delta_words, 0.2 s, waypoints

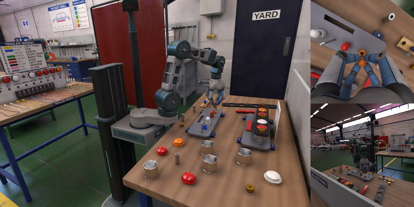R 359 425 1093, 0 100 0, 74 0 68, 18, tips 0 -18 156, 18 0 156, 0 18 157, -18 0 156. Base. Camera 524, -2 35 94, 100 7 0

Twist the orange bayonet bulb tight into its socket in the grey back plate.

R down 13 near 1 tipaway 0 close 15t500516492i474500484m500474483r526500484 B500500500
